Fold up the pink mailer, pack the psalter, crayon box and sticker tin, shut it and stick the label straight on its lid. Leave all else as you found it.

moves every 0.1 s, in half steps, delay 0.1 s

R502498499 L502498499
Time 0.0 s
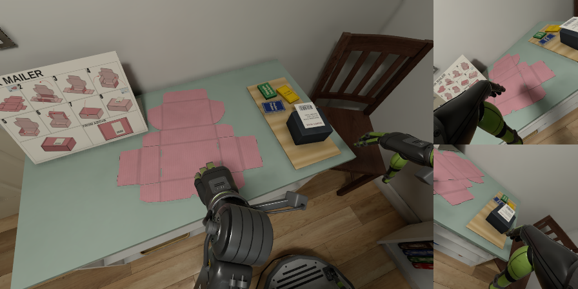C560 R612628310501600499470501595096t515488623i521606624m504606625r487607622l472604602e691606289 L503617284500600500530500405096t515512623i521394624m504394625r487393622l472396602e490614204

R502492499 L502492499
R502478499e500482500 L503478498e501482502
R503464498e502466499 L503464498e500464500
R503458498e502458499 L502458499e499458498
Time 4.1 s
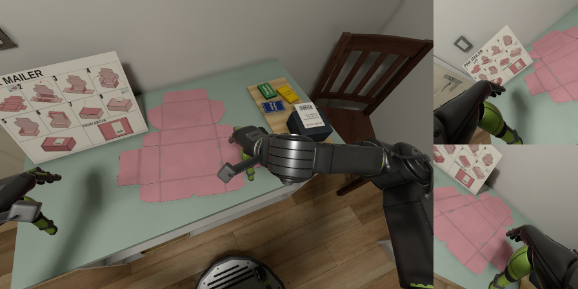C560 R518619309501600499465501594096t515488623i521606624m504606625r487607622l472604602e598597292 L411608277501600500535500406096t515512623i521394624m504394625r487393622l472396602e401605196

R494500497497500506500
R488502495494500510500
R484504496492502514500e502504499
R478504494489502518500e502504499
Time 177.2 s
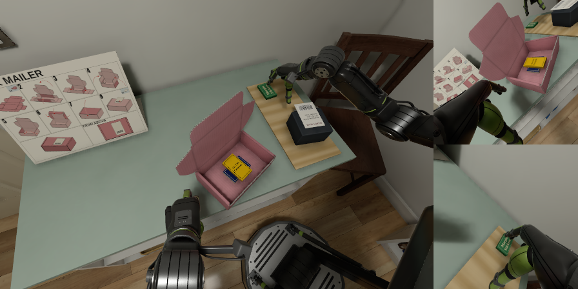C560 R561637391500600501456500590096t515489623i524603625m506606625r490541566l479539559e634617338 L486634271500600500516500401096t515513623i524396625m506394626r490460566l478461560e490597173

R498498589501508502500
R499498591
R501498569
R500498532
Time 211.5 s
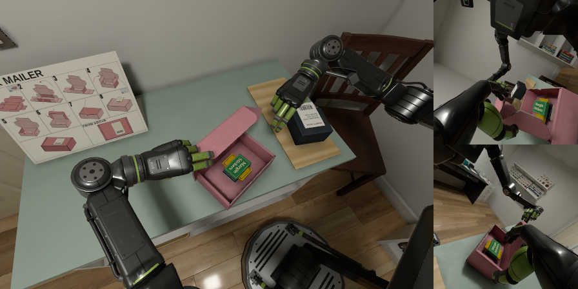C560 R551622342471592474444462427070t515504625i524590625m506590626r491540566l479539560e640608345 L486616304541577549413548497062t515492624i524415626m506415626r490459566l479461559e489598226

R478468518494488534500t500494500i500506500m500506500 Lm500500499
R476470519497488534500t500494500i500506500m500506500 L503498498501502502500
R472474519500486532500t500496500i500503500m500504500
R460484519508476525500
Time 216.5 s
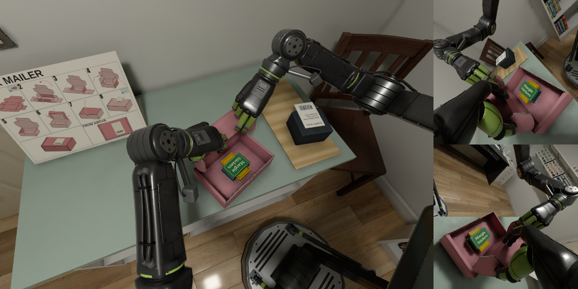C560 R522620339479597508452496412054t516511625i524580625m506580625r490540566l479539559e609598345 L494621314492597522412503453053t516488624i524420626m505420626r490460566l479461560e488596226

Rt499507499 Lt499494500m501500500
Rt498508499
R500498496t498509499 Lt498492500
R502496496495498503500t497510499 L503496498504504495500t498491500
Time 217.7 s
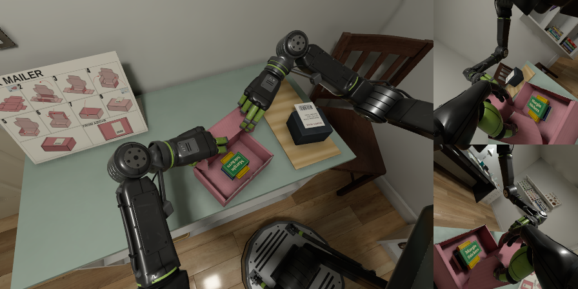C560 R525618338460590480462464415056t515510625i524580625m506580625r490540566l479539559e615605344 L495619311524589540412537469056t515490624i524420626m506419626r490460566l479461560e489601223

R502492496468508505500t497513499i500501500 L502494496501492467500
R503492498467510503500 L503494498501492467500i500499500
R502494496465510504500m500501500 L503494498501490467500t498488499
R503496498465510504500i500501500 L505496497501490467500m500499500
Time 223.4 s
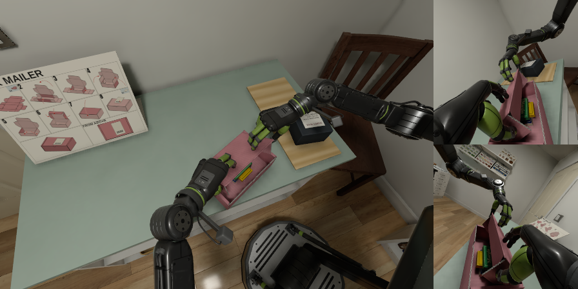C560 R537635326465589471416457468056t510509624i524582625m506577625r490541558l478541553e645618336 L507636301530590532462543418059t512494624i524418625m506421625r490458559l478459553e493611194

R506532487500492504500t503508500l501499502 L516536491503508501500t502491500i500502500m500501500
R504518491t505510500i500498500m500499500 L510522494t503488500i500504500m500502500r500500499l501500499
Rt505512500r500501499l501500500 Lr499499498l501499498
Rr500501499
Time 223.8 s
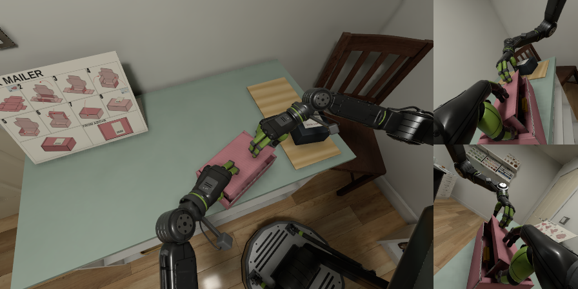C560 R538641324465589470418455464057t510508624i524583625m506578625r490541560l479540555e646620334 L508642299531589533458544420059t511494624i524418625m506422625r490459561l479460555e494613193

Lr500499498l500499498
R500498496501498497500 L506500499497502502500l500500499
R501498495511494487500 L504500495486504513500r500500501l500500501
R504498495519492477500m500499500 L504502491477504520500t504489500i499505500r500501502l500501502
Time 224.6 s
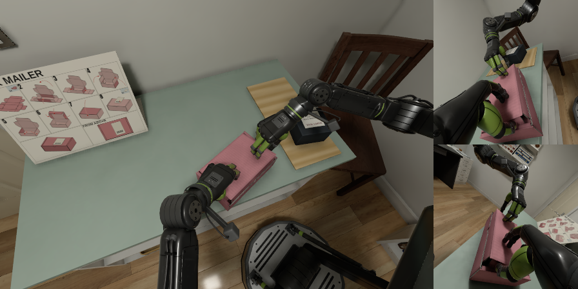C560 R542642325490599487415485450042t515521624i524580625m506575624r490542560l479540554e639613341 L508643296512599509446514417045t515482624i523421625m506424625r490459561l478460555e489606199

R507506489527488475500 L510508490477512527500t500498500i500503500m500501500r500500501l501500501
R509510488527488475500t500491501i500502500m500506501 L510512490478512526500t500505501i500498501m500496501r500500502l501501502
R508512486525488479500r500500502l500500502 L511514491482510524500t500508501i500496501m500494501l501501504
R506516487520490483500 L512518493484508521500t500507500i500496500r500500502
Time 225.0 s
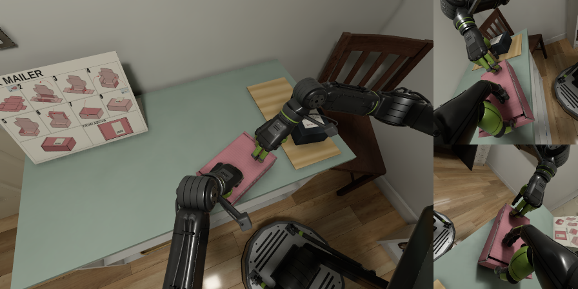C560 R544644324508599507420511441053t515513624i524580625m506581625r490541565l479539559e630609344 L509645293493599492438490422047t515483624i523421625m506422625r490459562l479461557e487603206

R506526490511494491500 L510526494491506512500t500504500i501496500m500497500r500500502l500500502
R506528494 L506530494r500500502l500500501
R508526498 L504532491i502495501m500497501r500500502
R507526500i501503501m501503501 Li502493501m500496501
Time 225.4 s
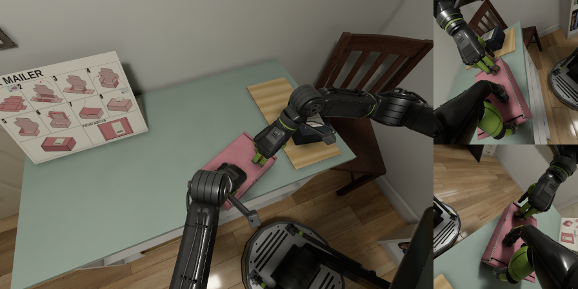C560 R544646322510599512421515440052t515512625i523578624m506579625r490541566l479539560e628609343 L510646293488599491437486423050t515487624i522424624m506422624r490459564l479461559e488603208

Ri501504501 Li503491502m500495502r500501501
Ri501506502m501504501 Li503490502m500494502
Ri501507502m501505501 Li503489502m501493502
Ri502507502m501506502 Li504488502
R509514504502502492500t500501500i502508501 L499526491t500501500i504487501m501491501
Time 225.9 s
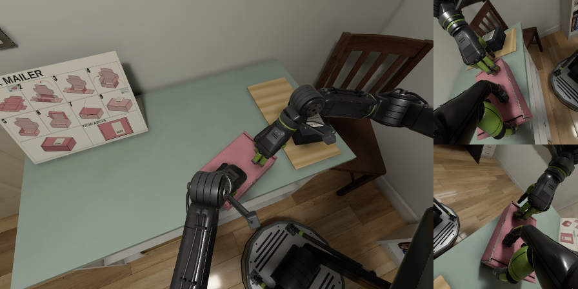C560 R544646322509599511421514440052t515512625i523577625m506580625r490541566l479539560e629610343 L510646293488599492437487423050t515488624i522423625m506422625r490460566l479461559e488603208

R516470507500510488500i502509501 L497512490493502500500i504486501m500491502
R521426513499522487500 L494496490495504499500t500502500i504484500m500490501
R529416530496540486500i500499500m500498500 L493480492497504499500i504486500
R539440540493552481500t500501500m499496499 L490466494500504500500t500502500i502492500m500494501
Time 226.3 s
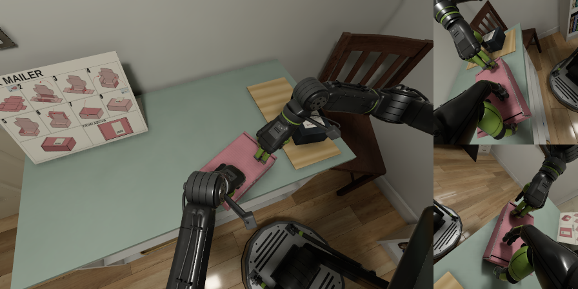C560 R547636325517598508415519450057t515513625i525586626m507584626r490541566l479539560e629605347 L508645292490599490436486425062t515489624i526410626m506414626r490460566l479461559e487602207

R546462547491558480500 L486458496502502499500i498505500m500501500
R546472552491560480500t500501500i499496499m500497499 L481462495503502498500t500499500i497502500m500501499
R546478554492560479500t500501500i499500500 L474468492502502496500t500493500i497505500m500505499r500500499l500499499
R542478556492558479500t500507499i499498499m500496499r500500499l500500499 L467474491502502496500t500501500i499500500m500501499r500500501l500499500
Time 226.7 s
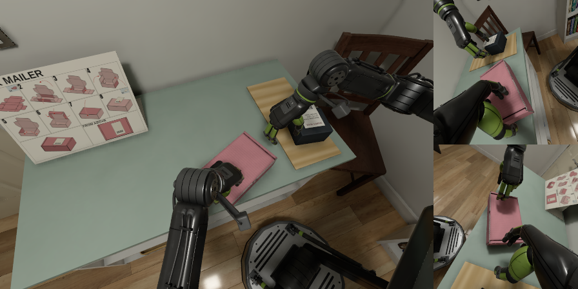C560 R558629335532594490406531489052t515513625i524581625m506580625r490541566l479539560e636600349 L505638291491599493434489426063t515489624i525410625m507412626r490460566l479461559e485598206

R540480557491558480500t500501500i500499500m500499500r500499500l501500500 L463480492502502496500t500504500i499504500m500501500
R539480556491558480500t500506500i500495500m500497500r500500499l500500499 L462486490502502496500t500507500i500502500m500499500r500500501l500500501e492484491
R540484557492558479500t500498500i500497500m500501500r500500501l500500501 L459490489503502498500i500502500
R541488559493558481500t499500500i501500500m499500500 L459494489503504498500t500503500i500499500m500499500
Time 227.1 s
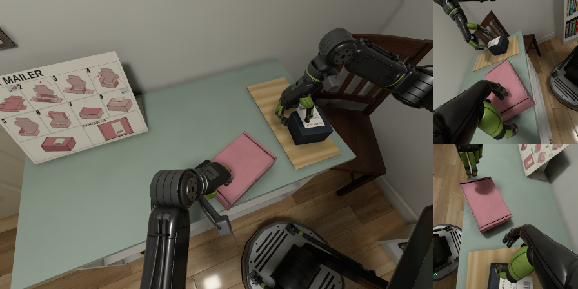C560 R567624347537587468415546527045t515518624i523579625m507577625r490540565l479539559e641595351 L496634290494600494433492426064t515492624i524413626m507413625r490460566l479460559e484595203

R540492560493558481500t500498500i500499500m500501500e518474508 L459496489502504496500
R538496561492558479500t500501500e518464511 L459496489502502496500t500502500m500498500
R539498563491558480500t501500500m500499500e512468509 L459494489502502496500i500499500
R539500563491558480500t500501500m500499500l500500499e508476507 L459494489503502498500t500502500i500498500m500498500
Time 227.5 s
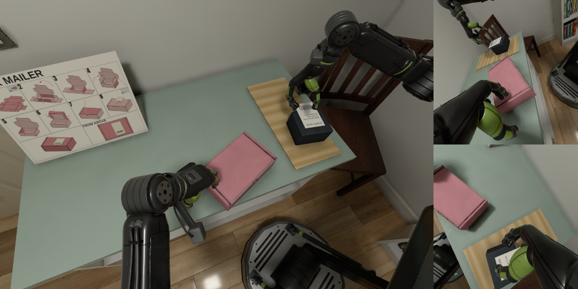C560 R575623360531579447443560556046t515517624i524577625m506578625r490541566l478539560e645589353 L487633288496600497431495428067t515494624i524412626m507412625r490460566l478461560e483594202

R537500564493558481500t500506500i500498500m500497500r500500499e504476507 L459494489503502498500t500502500
R538504566494554482500t500501500i500499500m500500501r500499500e502472508 L459496489502502496500t500502500i500498500m500498500
R543524570494542485500m500499500e500482504 L459494489502502496500t500502500
R543538565497528490500t500497500r500500501 L463494492503502498500
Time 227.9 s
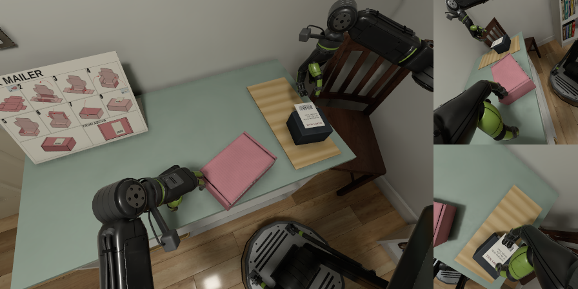C560 R583624375516572432479569569041t515520624i523576625m506576625r490540566l478539559e647584354 L478633286499600499430499429071t515496625i524410626m507410625r490460566l478461560e483593202

R527526538500512496500 L480496493502502499500
R510508510 L495498496
hold
hold
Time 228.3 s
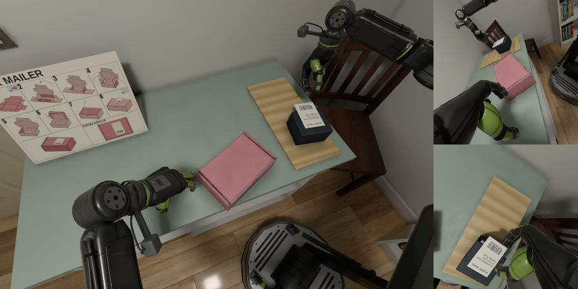C560 R587629382512571430488571569044t515517624i523576625m506576625r490540567l478539559e647584354 L474632285500600500429500429073t515497625i524409626m507409625r490460566l478461560e483593202

hold
hold
R498498497 L502498496
hold
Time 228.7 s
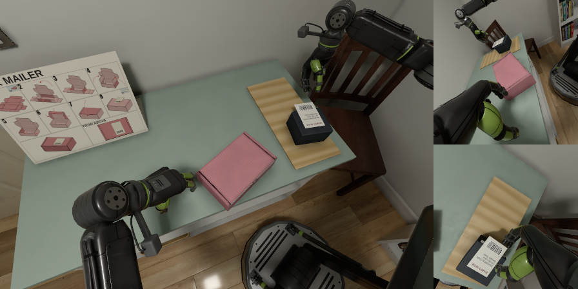C560 R587629382512571430488571570044t515517624i523576625m506576625r490540567l478539559e647584354 L474632285500600500429500429073t515497625i524409626m507409625r490460566l478461560e483593202

hold
R501502497t500501500
R499528498
R496558498500502500500i500499500
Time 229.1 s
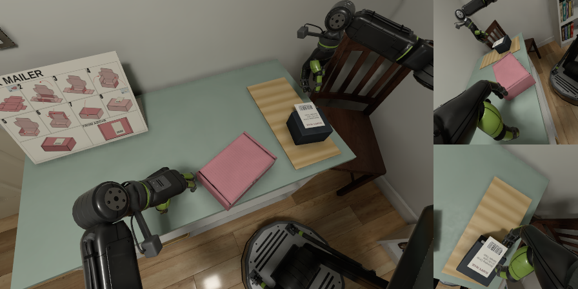C560 R587632382513571431488571570043t515518624i523576625m506576625r490540567l478539559e646585354 L474632285500600500429500429073t515497625i524409626m507409625r490460566l478461560e483593202

R495572496
R496566493
R500540484t500506500i500497500m500497500r500500499
R504512475t500504500i500497500m500496500
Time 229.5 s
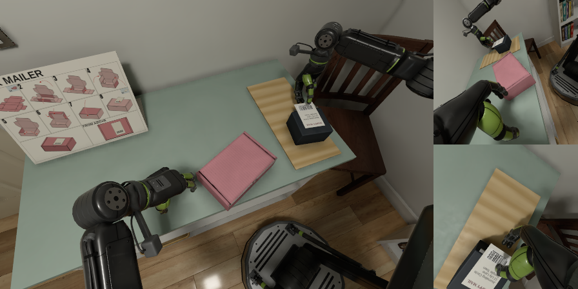C560 R586645380512570430488571570041t515519624i523575625m506575625r490540566l478539559e646591352 L474632285500600500429500429073t515497625i524409626m507409625r490460566l478461560e483593202

R506500471t500510498i500495499m500496499
R506498471t500503500i500496500m500496500
R503494482t500505499i500497500m500498500
R501490495t501512497i499494499m500494499r500500497l501500498
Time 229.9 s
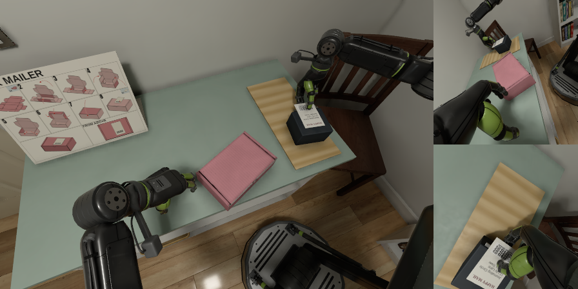C560 R587645375512571431488570570029t515526624i523570625m506570625r490540566l478539559e650591351 L474632285500600500429500429073t515497625i524409626m507409625r490460566l478461560e483593202

R498488501t500502500i500496500m500496500r499500500l501500500
R499488503t500500501i500496500
R501488502t499497502i501498501m500497501r500500502
R501488502t500500501i500496500m500496500l500500501
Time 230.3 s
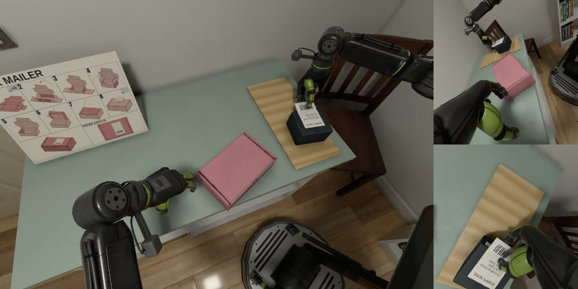C560 R587643376512571430488571570021t515529624i523565625m506566625r490540566l479539559e650590352 L474632285500600500429500429073t515497625i524409626m507409625r490460566l478461560e483593202

R501488502t500503500i500496500m500496500
R500488500t500504500i500496500m500496500
Ri500497500m500497500
Rt500505499i500497499m500498499r500500499l500500499
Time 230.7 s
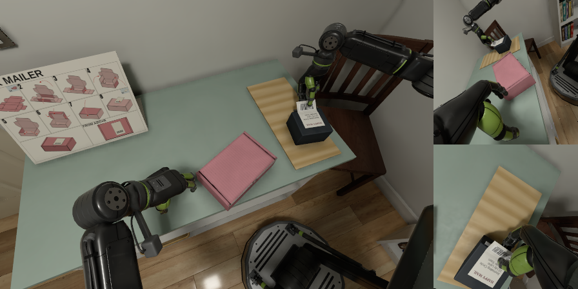C560 R587642377512571430488571570013t515533624i524560625m506561625r490540566l479539560e649590352 L474632285500600500429500429073t515497625i524409626m507409625r490460566l478461560e483593202

Rt501514496i499493498m500494498r500500497l500500497
Rt500503500i500497500m500497500r499500500l501500500
Rt500502499i500499500m500499500l500500501
Rt501510496i499495498m500495498r500500499l500500499
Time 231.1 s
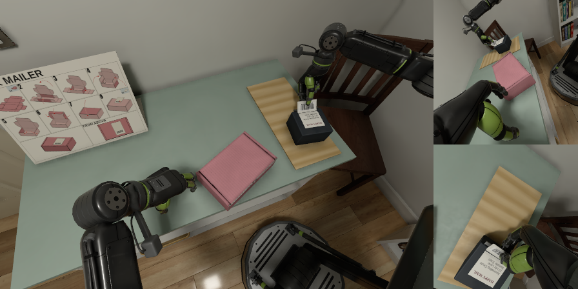C560 R587642377512571430488571570002t516539623i523556624m506557624r490540565l479539559e649590352 L474632285500600500429500429073t515497625i524409626m507409625r490460566l478461560e483593202

Rt503525488i498488495m499488494r500500497l500500497
Rt503525488i498487495m499487494
Ri498487495r500500497l501501497
Ri497487494r500500497
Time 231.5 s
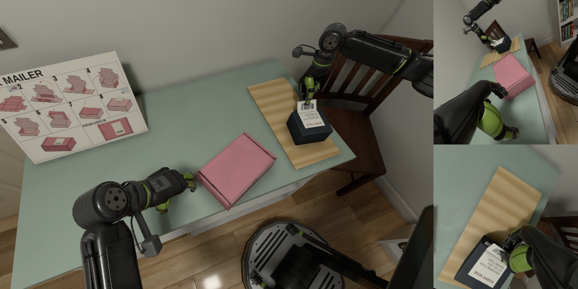C560 R587642377512571430488571570000t516545621i524554624m506555623r490540562l479539556e649590352 L474632285500600500429500429073t515497625i524409626m507409625r490460566l478461560e483593202

Rt503522489i497486494m500488494l501501498
Rr500501497l500501498
Rm499488494l500500498
R501494497502500499500
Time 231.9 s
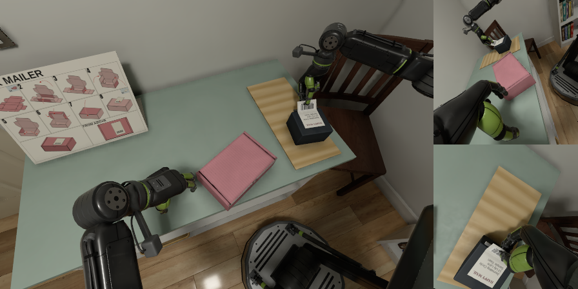C560 R587642377512571430488571570000t517544621i525554624m508554623r490541559l479541553e649590352 L474632285500600500429500429073t515497625i524409626m507409625r490460566l478461560e483593202

R500476496507500500500t502523488r500501498l500501498
R500454493514500504500 L501498497
R500434493519500505500
R502424496523500503500r500501499e521468504
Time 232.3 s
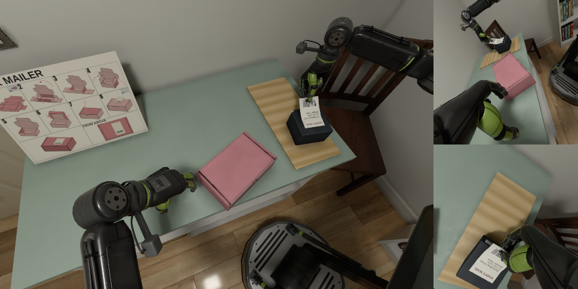C560 R587633376511577437487563576000t517544621i525554624m507554624r490542557l478542551e653587352 L474632285500600500429500429073t515497625i524409626m507409625r490460566l478461560e483593202

R501418495525500504500
R501420495524500505500
R502446496515500503500
hold
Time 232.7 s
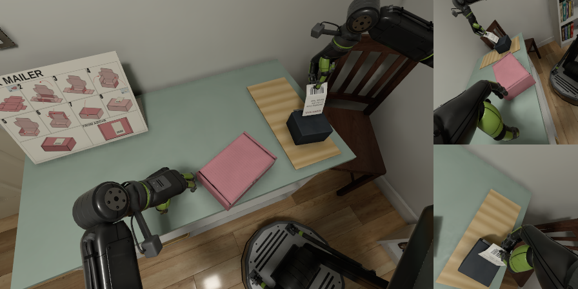C560 R587619376508587451486550586000t517544621i525554624m507554624r490542556l478542551e657581352 L474632285500600500429500429073t515497625i524409626m507409625r490460566l478461560e483593202

hold
hold
R501498497
R497498495500496500500
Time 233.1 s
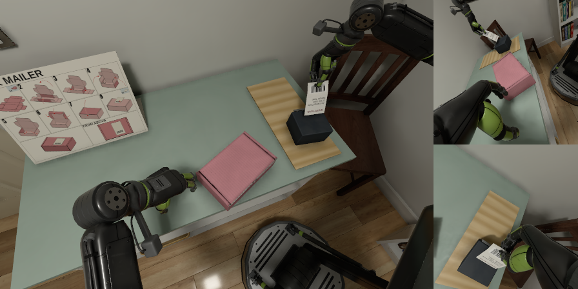C560 R587619376509587451486550586000t517544621i525554624m507554624r490542556l478542551e657581353 L474632285500600500429500429073t515497625i524409626m507409625r490460566l478461560e483593202

R483496482500474500500
R467494468500450500500
R459494461500440500500
R459496461500440500500
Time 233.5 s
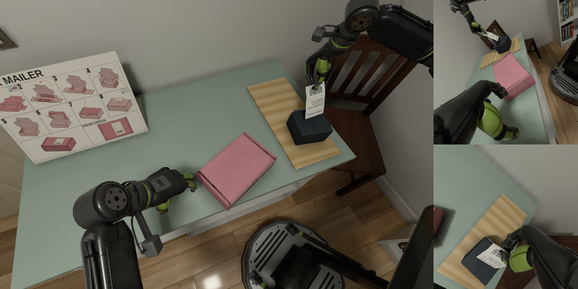C560 R581618371523587456460550577000t517544621i525554624m507554624r490542556l478542551e652582354 L474632285500600500429500429073t515497625i524409626m507409625r490460566l478461560e483593202

R461496460502440499500
R462494459502440499500i496486493r499501499
R463494461500438500500
R463494461500438500500
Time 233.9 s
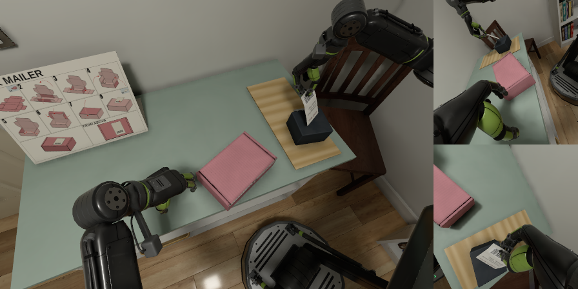C560 R573617364541587471430550551000t517544621i525553624m507554624r490543556l478542551e643583355 L474632285500600500429500429073t515497625i524409626m507409625r490460566l478461560e483593202

R463496461500440500500e458498504
R464496458500440500500e460496503
R464494458500440500500
R465496460500440500500
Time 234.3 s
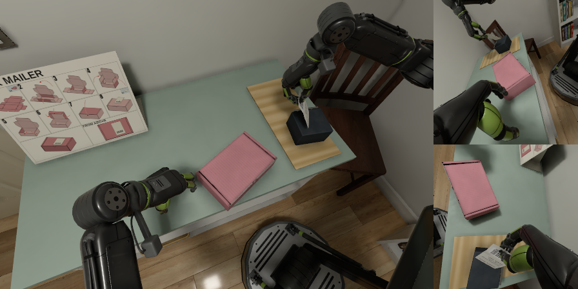C560 R565617356550586493415550513000t517544621i525553624m507554624r489543556l478542551e634583355 L474632285500600500429500429073t515497625i524409626m507409625r490460566l478461560e483593202

R468496461500440500500
R467496459500438500500
R467498459500440500500t503522488i495486493
R468500461499440498500
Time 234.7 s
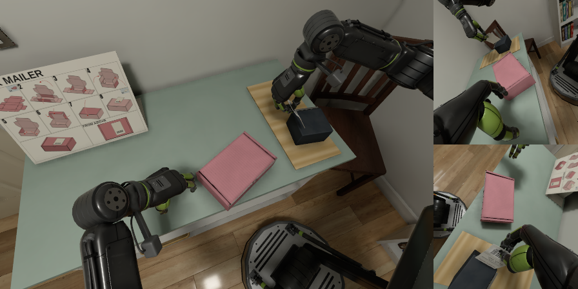C560 R557617348548586516418550474000t516544621i525553624m507554624r489543556l478542551e624583355 L474632285500600500429500429073t515497625i524409626m507409625r490460566l478461560e483593202

R468500461501440497500
R468502461504440495500e450478494
R470504460506440494500e453470495
R471502462506440494500e450482490
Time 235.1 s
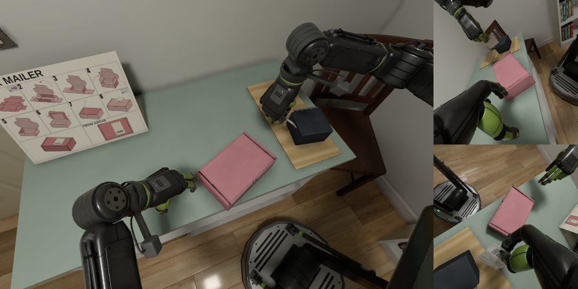C560 R549617341538584539440554441000t516545621i523554624m507554624r489543556l478542551e614580353 L474632285500600500429500429073t515497625i524409626m507409625r490460566l478461560e483593202

R471504462506440494500e450494485
R471506462507440496500e456478488
R473506462508440498500e461478488
R474504464508440498500e461486485
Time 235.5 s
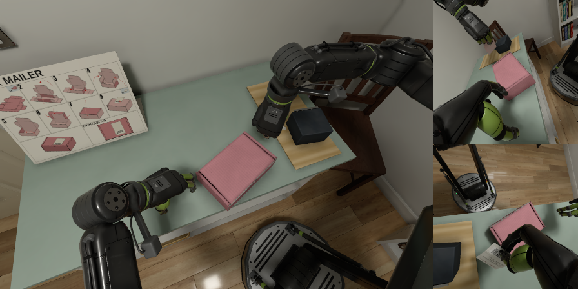C560 R542619333519580556474560424000t516545621i523554624m507554624r489543556l478542551e605576351 L474632285500600500429500429073t515497625i524409626m507409625r490460566l478461560e483593202

R473506465508440498500e462498483
R474506467509440499500e468500484
R475508466509440499500
R474506467508440502500
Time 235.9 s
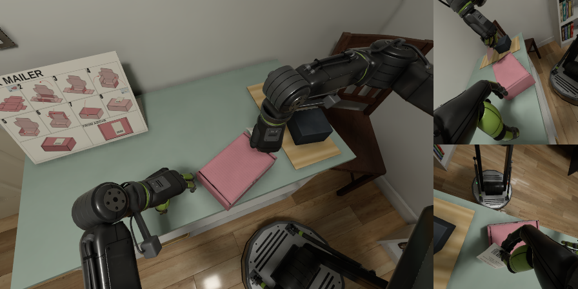C560 R534620326491576564511565425000t516545621i523554624m507554624r489543556l478542551e597575347 L474632284500600500429500429073t515497625i524409626m507409625r490460566l478461560e483593202

R475510468508440502500
R476514470508440502500
R478520471506440503500
R481522476506444506500
